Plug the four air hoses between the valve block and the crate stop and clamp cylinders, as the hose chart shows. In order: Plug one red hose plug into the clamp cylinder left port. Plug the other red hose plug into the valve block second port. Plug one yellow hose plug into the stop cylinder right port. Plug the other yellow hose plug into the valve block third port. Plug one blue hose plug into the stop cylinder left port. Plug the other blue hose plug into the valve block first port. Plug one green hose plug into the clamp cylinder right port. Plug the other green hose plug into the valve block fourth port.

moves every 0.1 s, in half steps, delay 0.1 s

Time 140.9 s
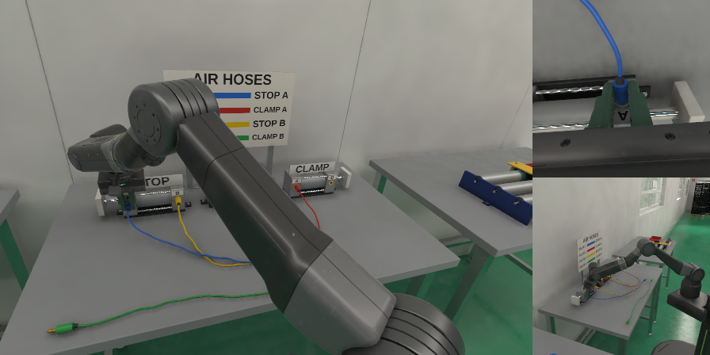C528 R410635432493597523405500468014e470538357

R503498495
R503498493
hold
hold
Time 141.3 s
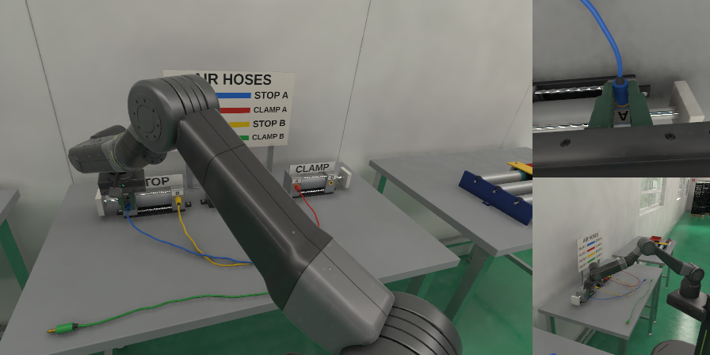C528 R410635432492597524405500468014e471536356

R503498495500500500518
hold
hold
hold
hold
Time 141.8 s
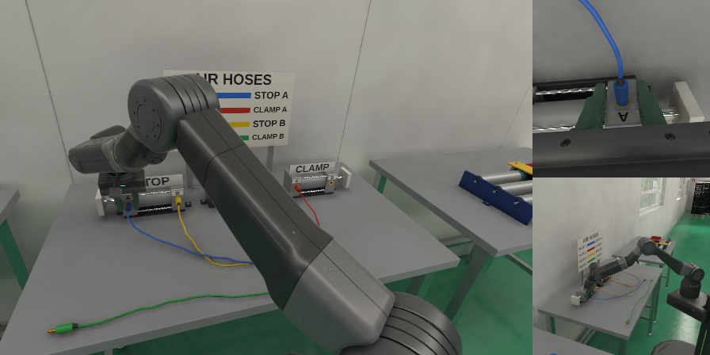C528 R410635432491597524405500468032e471536356

R502498498
R503486495500504500500
R505466491500508500500
R510450488500514500500
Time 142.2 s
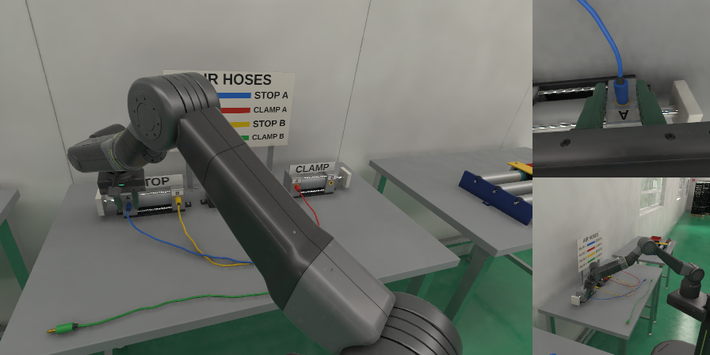C528 R410633431492597525405500470032e471535356

R522442486500520500500
R540450485500524500500
R562470485500526500500
R583488485500528500500
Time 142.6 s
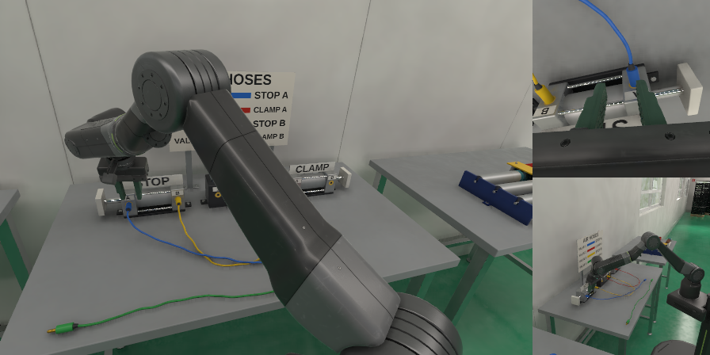C528 R417622428496597526401500485032e475527352

R601496484500532500500
R609498483500534500500
R611500482500534500500
R609502483500534498500
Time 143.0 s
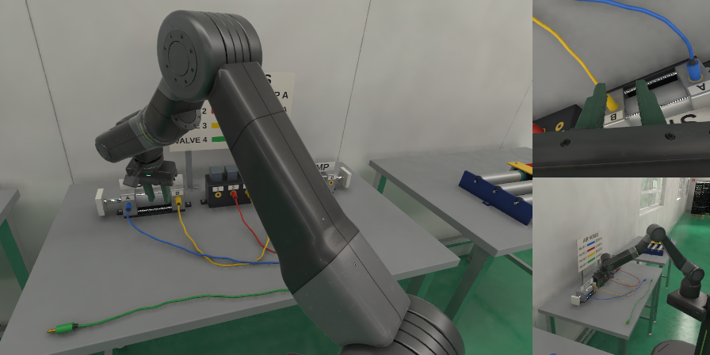C528 R439622425502597526400499510032e485515350

R609500483500534498500
R610500480500536500500
R610500480500536500500
R609500483500534498500
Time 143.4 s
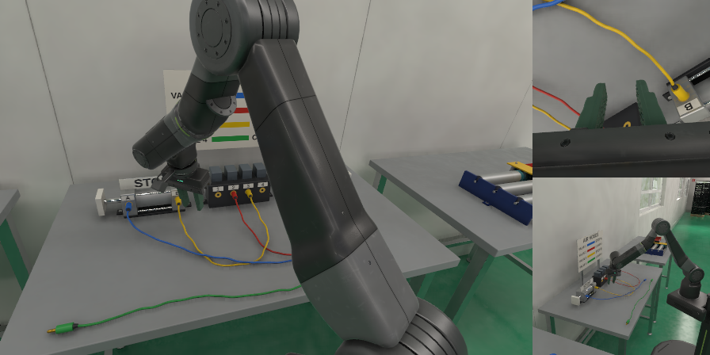C528 R460622422508597525405499533032e495507348

R609500483500534498500
R610500480500534500500
R610500480500534500500
R608500481500534500500
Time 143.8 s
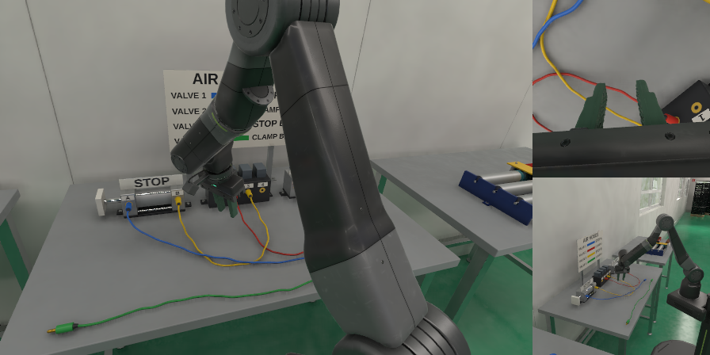C528 R487623417515597521419499559032e506501347

R608500481500534500500
R608500481500534498500
R608500481500534498500
R608502481500534500500
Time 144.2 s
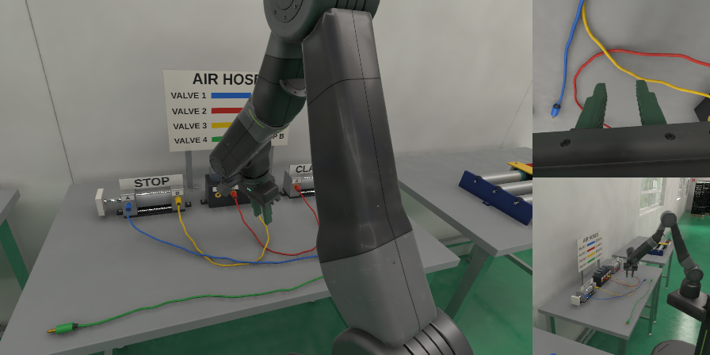C528 R511623413520597516437500578032e516496347

R608502481500536500500
R608506481500536498500
R606514481500534498500
R602520482500532500500
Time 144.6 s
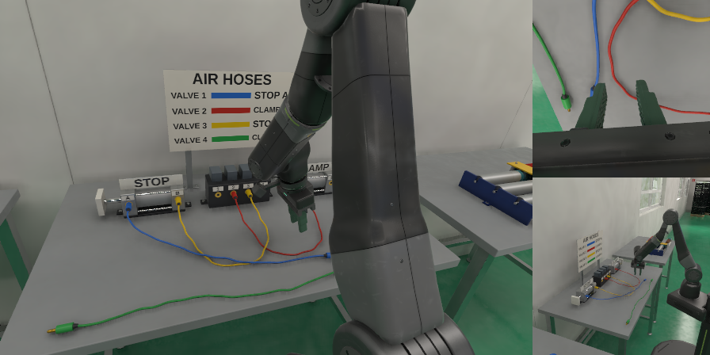C528 R534624409523597510461500592032e526494348

R594526481500532500500
R576526484500526498500
R555522490500518498500
R532514494500512498500
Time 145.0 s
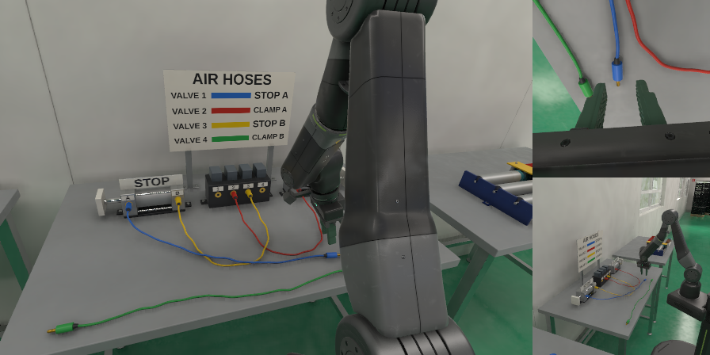C528 R553630406525597504481500598032e534495353

R513504496
hold
hold
hold
R500514498
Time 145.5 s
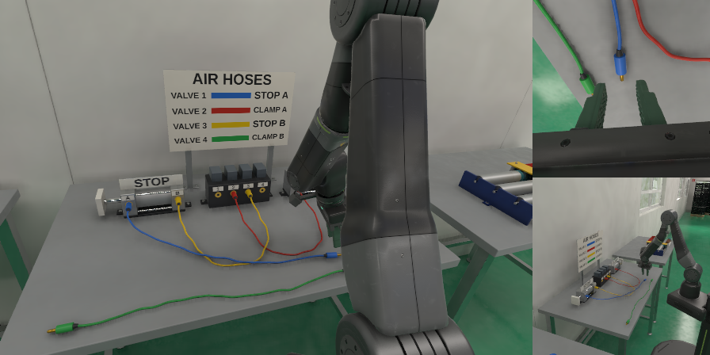C528 R556631405526597503485501599032e536496355

R500532498
R502544498
R502548498
R500544498
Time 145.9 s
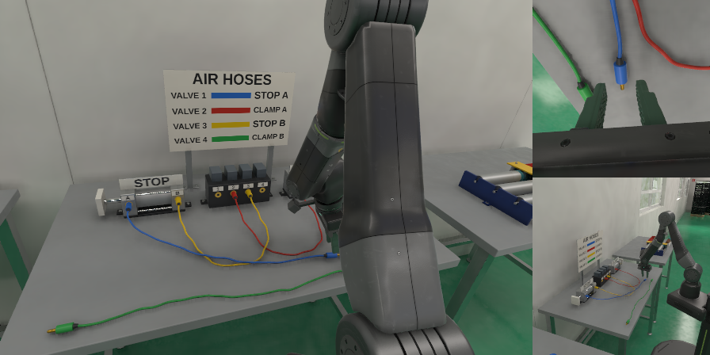C528 R556636405526597503485501599032e535500360

R500534498502500502500
R502518498
hold
hold
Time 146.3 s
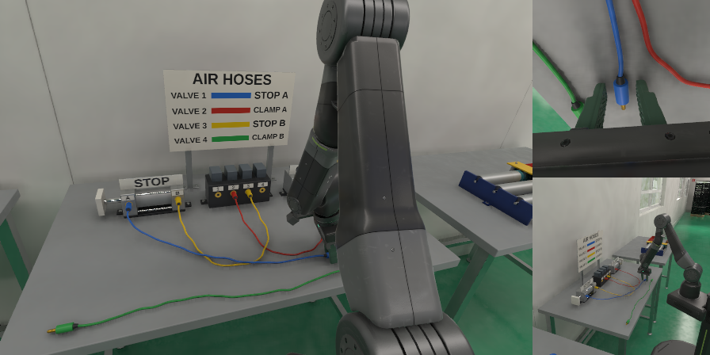C528 R556645405525597504485500599032e534505367

R500498498500500500468
hold
hold
hold
hold
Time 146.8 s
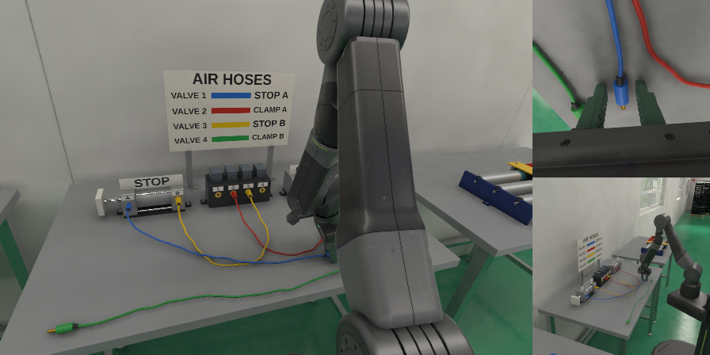C528 R556645405525597504485500599020e534505367

hold
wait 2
R494478499500496500500
R488456502500490500500
R481432507500482500500
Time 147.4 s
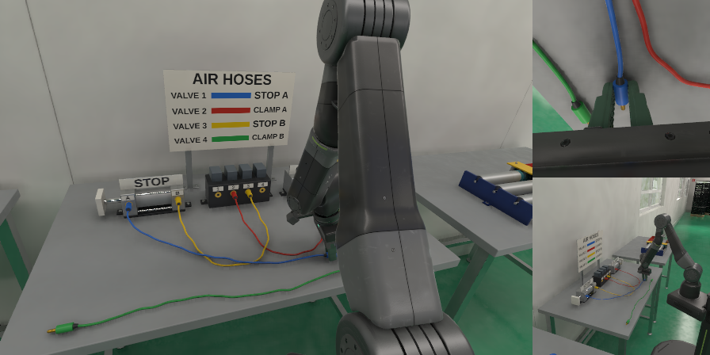C528 R555643405525597504484500599014e534503365

R474420513500476500500
R462426515500472500500
R454446518500468500500
R447472524500466500500
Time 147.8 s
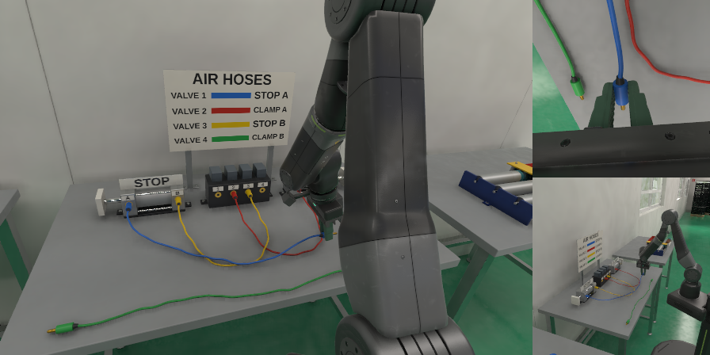C528 R549628408524597509467500594014e533495352

R442490527500464500500
R439498525500464500500
R437498525500464500500
R437498525500464502500
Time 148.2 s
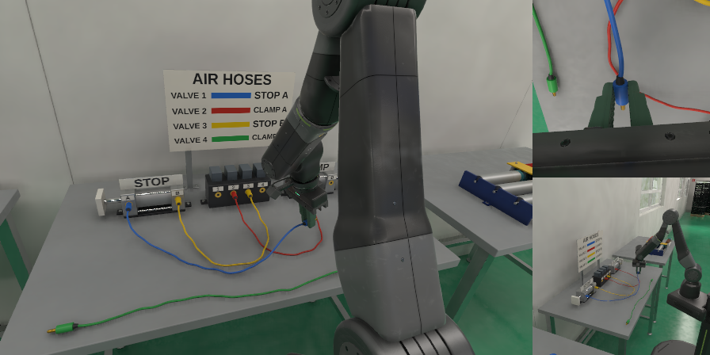C528 R537624414522597515443500582014e529494350

R437498525500464502500
R439498525500464500500
R439498525500464500500
R437498525500464502500
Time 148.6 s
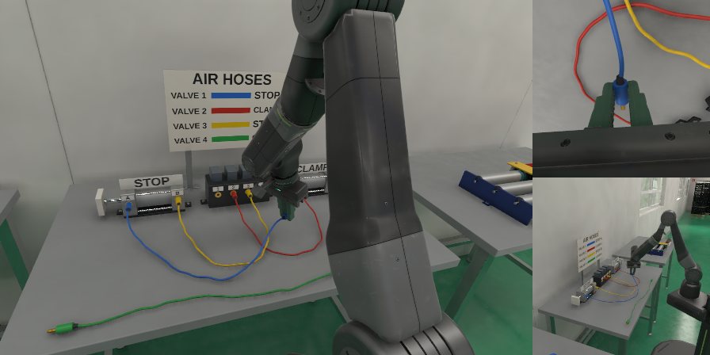C528 R523624420517597520422501563014e523496351

R439500523500464502500
R439500523500464500500
R437498523502464500500
R437498523500464502500
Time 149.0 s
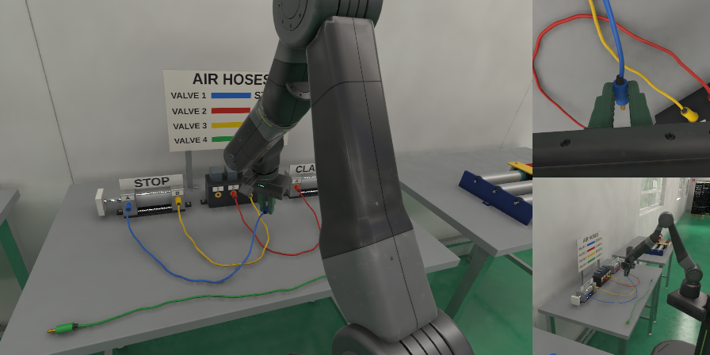C528 R509624426511597523408501539014e518499353

R439498523500462502500
R439498523500462500500
R439498523500464500500
R437498523500464502500
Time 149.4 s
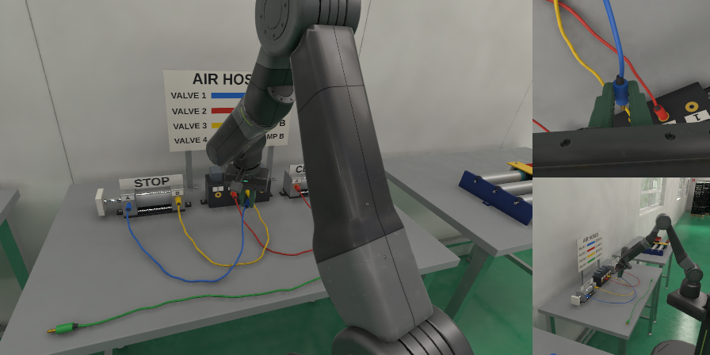C528 R495624431503597526401501511014e513502355

R439500523500464502500
R448508526500466500500
R454518526500470500500
R467532530500476502500
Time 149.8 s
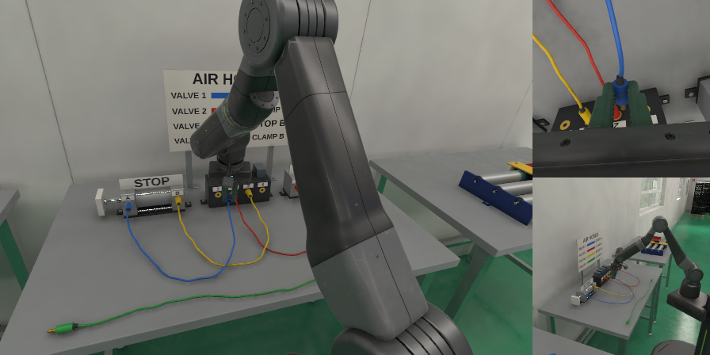C528 R481625437496597525401500484014e507507358

R481544530500480502500
R490536526502488502500
R494520521502494500500
R498506511
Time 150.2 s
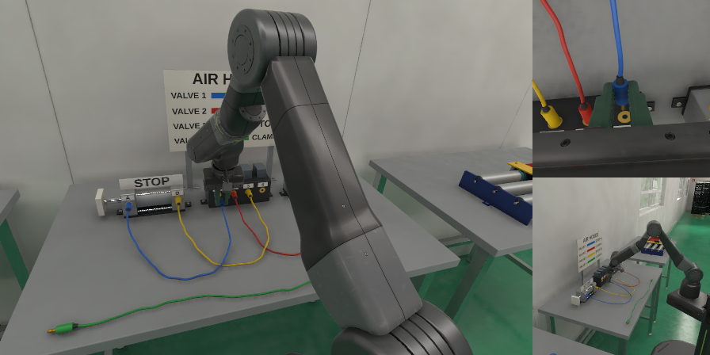C528 R476634444492597524405500469014e504514365

hold
hold
hold
hold
R499498504
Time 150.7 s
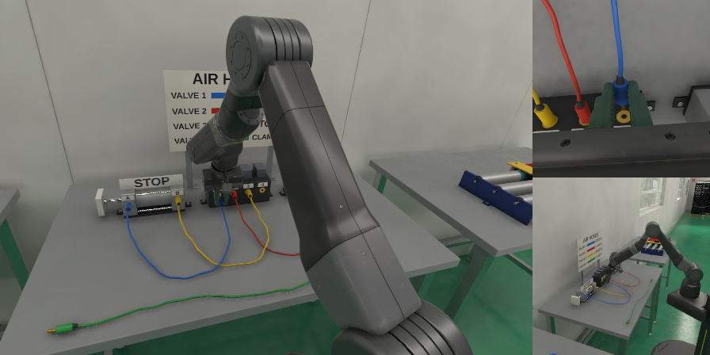C528 R475635446492597525405500468014e503516367

R496498511
R496498513
R498498511
R498498511
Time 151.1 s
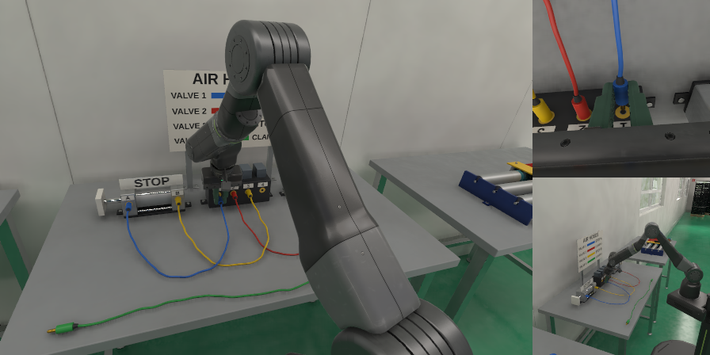C528 R474635448492597525405500468014e503517368

R498498511
R496498513
R495496517
R492498524
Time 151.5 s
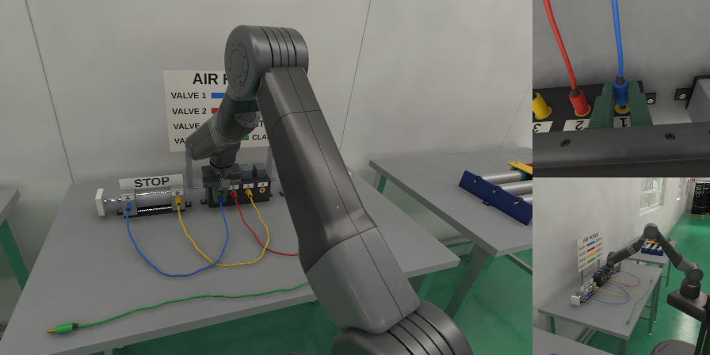C528 R473635451492597524405500468014e502519369

R492498526
R494498521
R495498515
R499498504
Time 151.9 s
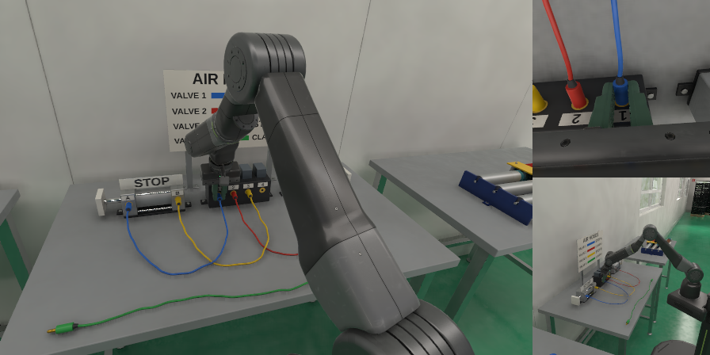C528 R473635453493597523405501468014e501521371

R502498498
R501498496
R503498493
hold
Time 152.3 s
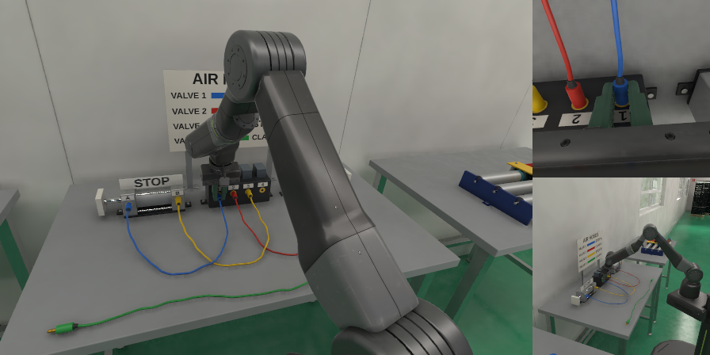C528 R473635453492597524405500468014e502520371

hold
R503498493500500500518
hold
hold
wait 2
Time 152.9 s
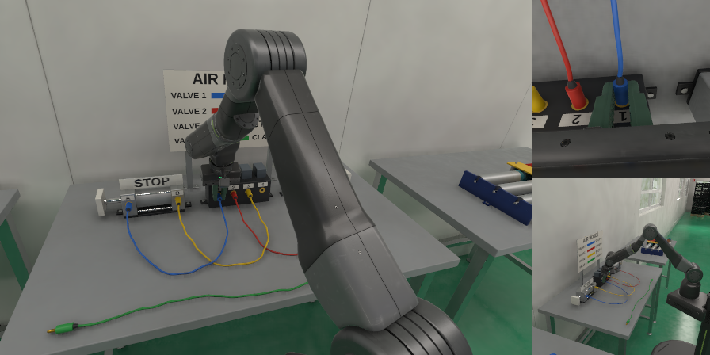C528 R473635453492597525405500468020e502520370

hold
R502486498500502500500
R505466493500508500500
R510448486500514500500
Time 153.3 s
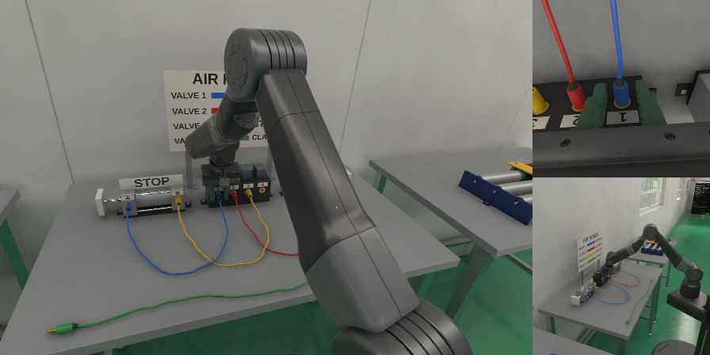C528 R473634453492597525405500469032e502519370

R517442481500520500500
R532452474500526500500
R549472467500530500500
R566488460500532500500
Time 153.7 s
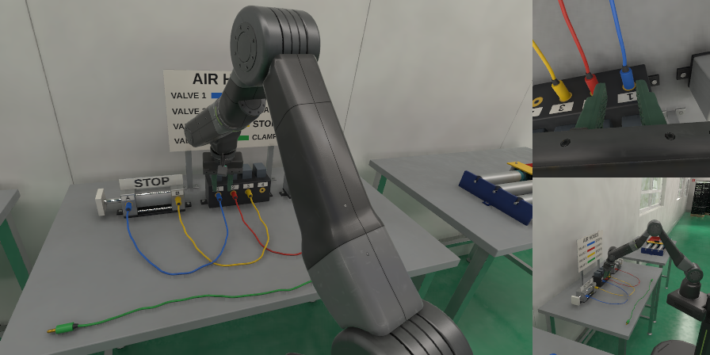C528 R477623449496597526401500483032e505512364

R575498454500534500500
R581500451500536500500
R580500449500538500500
R580500449500538500500
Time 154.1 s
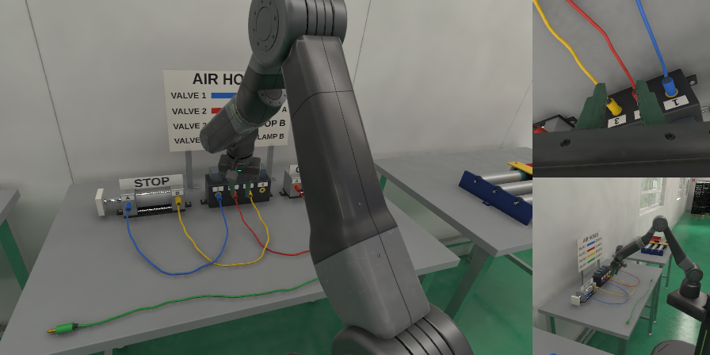C528 R492622439503597526400500510032e512504358

R580500449500536500500
R581500451500536500500
R583502451500538500500
R580502449500538500500
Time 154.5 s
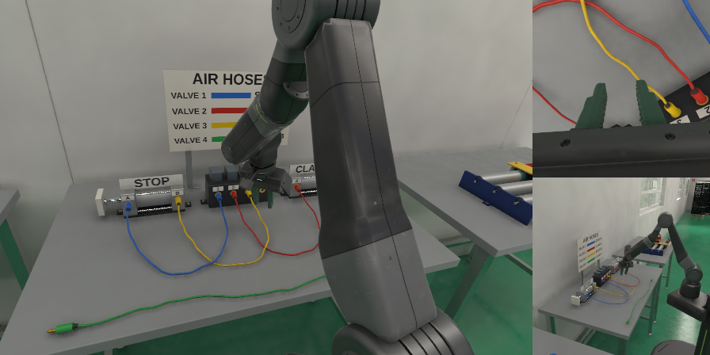C528 R510622428509597524407500537032e519498353

R580500449498536500500
R580500449498536498500
R580500449500538498500
R580502449500538500500
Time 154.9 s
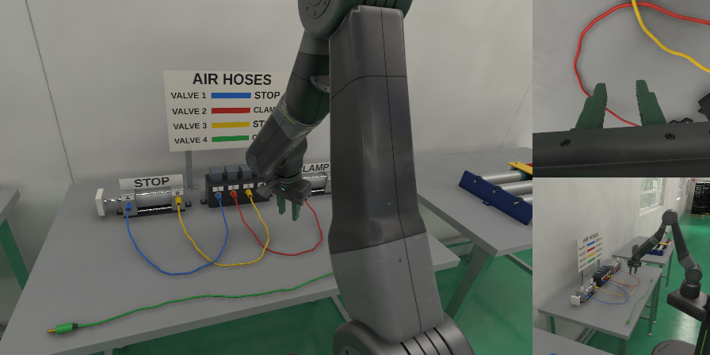C528 R528623417516597520422500562032e526494349

R580502449500538500500
R582506449500536498500
R586514446500536498500
R584522447500536500500
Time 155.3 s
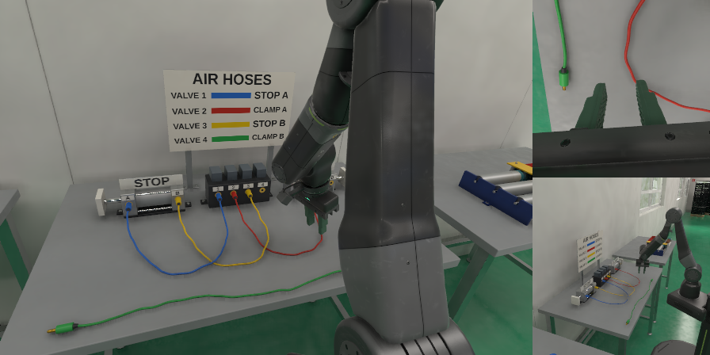C528 R545624406521597515443500582032e533492345

R578528448500532500500
R565528456500526500500
R547522469500518498500
R529512481500510498500
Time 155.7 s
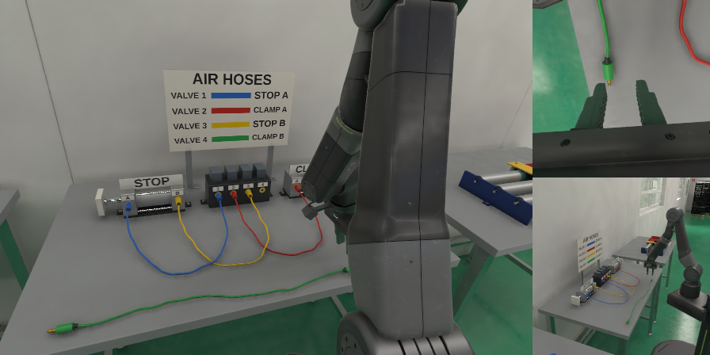C528 R562630395523597509464500593032e540492348

hold
R501500496
R500500498
hold
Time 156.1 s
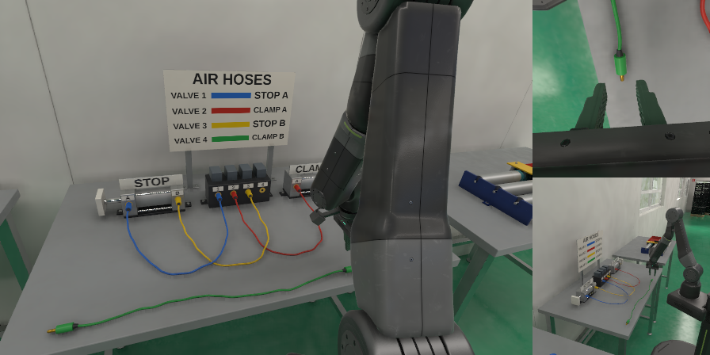C528 R566631393525597508469500595032e542493349

hold
hold
R500500500
hold
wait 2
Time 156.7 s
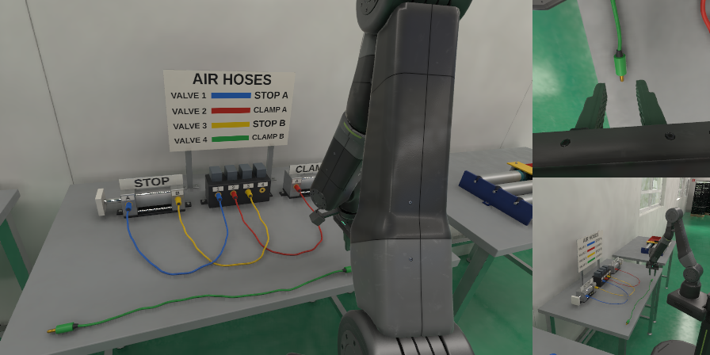C528 R566631393525597508468500595032e542493349

R500514498
R500530498
R502544500
R502548500
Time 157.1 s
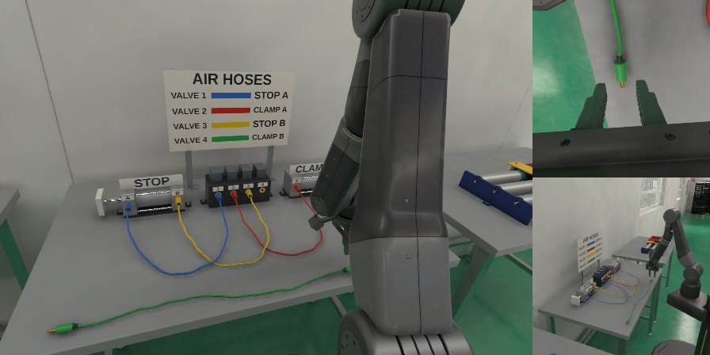C528 R566636393525597508468500595032e542495353

R500544498
R499534496
R502518498
hold
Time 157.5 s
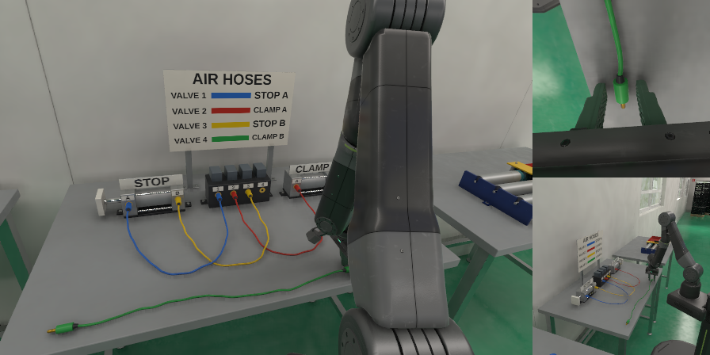C528 R566645393525597508469501595032e543501363

R500498498
R500500498500500500468
hold
hold
hold
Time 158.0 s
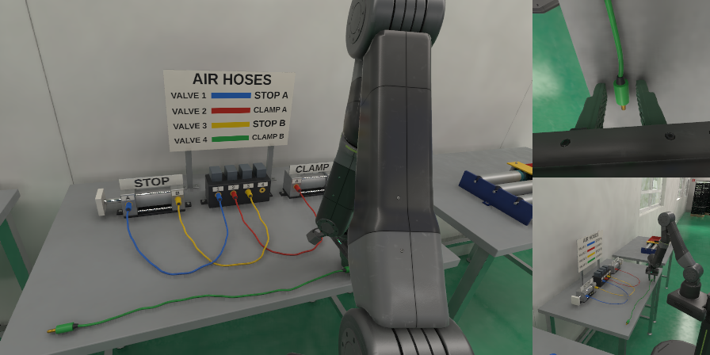C528 R566645393525597508469500595032e543501364

hold
hold
hold
hold
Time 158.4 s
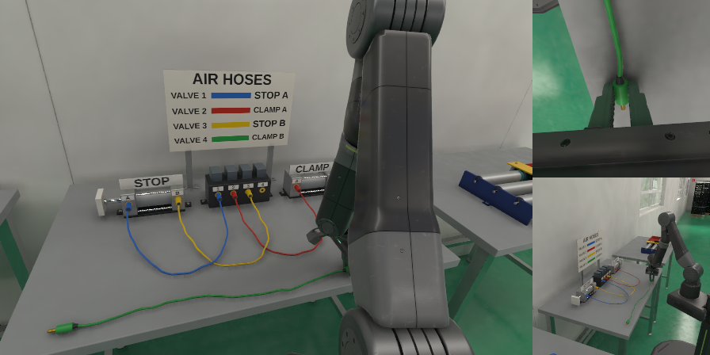C528 R566645393525597508469500595014e543501364

R501478504500496500500
R502456512500490500500
R503434520500482500500
R505422528500476500500
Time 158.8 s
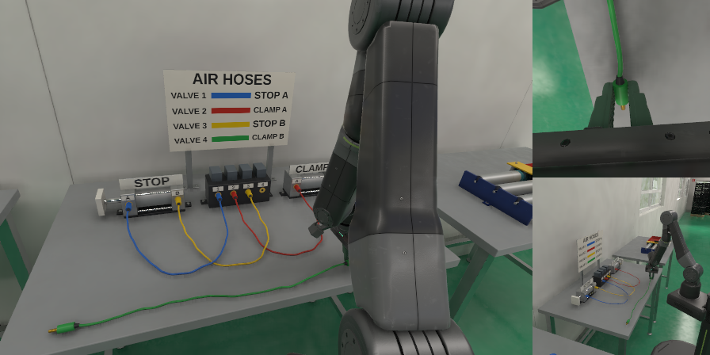C528 R566639395524597509463500593014e543498359

R505428538500472500500
R506446548500470500500
R509468559500466498500
R510486567500464498500
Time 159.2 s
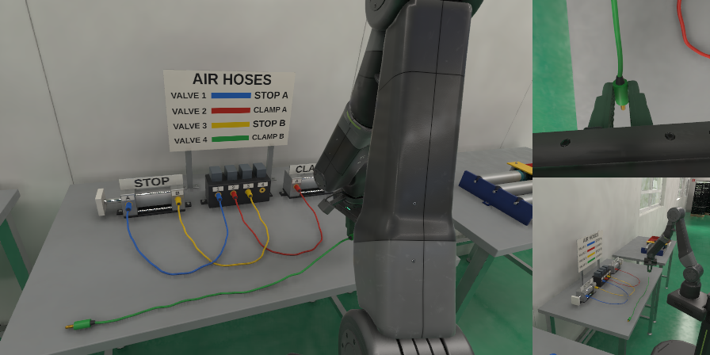C528 R568625405521597515444500583014e544492347

R508496570500464500500
R508498570502464500500
R510498569502464500500
R510500569500464500500
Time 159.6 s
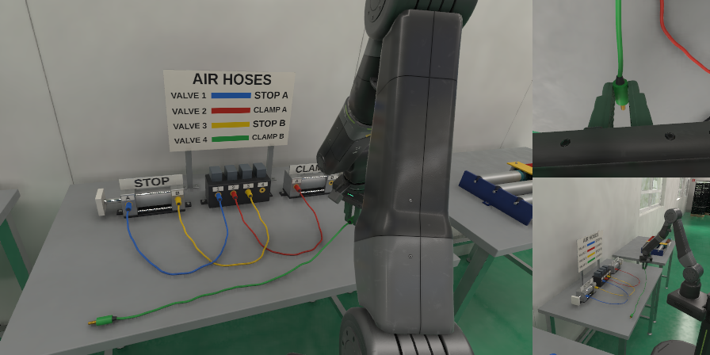C528 R569624418517597519425500567014e545494353

R508500568500466500500
R508498568502466500500
R508498568502464500500
R510498567500464500500
